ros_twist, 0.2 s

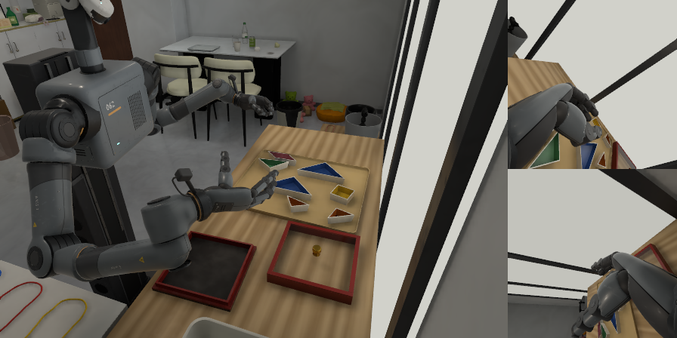R 551 -195 373, 5 98 17, 92 3 -39, 96, tips 17 -13 122, 29 106 123, 6 107 125, -18 107 121. L 454 417 254, 56 -82 -11, -81 -57 17, 18, tips 16 -29 124, 25 -64 124, 6 -64 125, -13 -40 67. Base. Camera 722 -797 766, -22 82 -54, 97 24 -2

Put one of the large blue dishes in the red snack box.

right_twist: {linear: {x: 0.000, y: 0.000, z: 0.000}, angular: {x: 0.00, y: 0.00, z: 0.00}}
right_gripper: {position: 0.096}
right_thumb: {thumb_x: 0.000, thumb_y: 0.000, thumb_z: 0.000}
right_index: {index_x: 0.000, index_y: 0.000, index_z: 0.000}
right_middle: {middle_x: 0.000, middle_y: 0.000, middle_z: 0.000}
right_ring: {ring_x: 0.000, ring_y: 0.000, ring_z: 0.000}
left_twist: {linear: {x: 0.202, y: -0.261, z: -0.203}, angular: {x: 0.54, y: 0.73, z: -0.61}}
left_gripper: {position: 0.018}
left_thumb: {thumb_x: 0.000, thumb_y: 0.000, thumb_z: 0.000}
left_index: {index_x: 0.000, index_y: 0.000, index_z: 0.000}
left_middle: {middle_x: 0.000, middle_y: 0.000, middle_z: 0.000}
left_ring: {ring_x: 0.000, ring_y: 0.000, ring_z: 0.000}
cmd_vel: {linear: {x: 0.000, y: 0.000}, angular: {z: 0.00}}
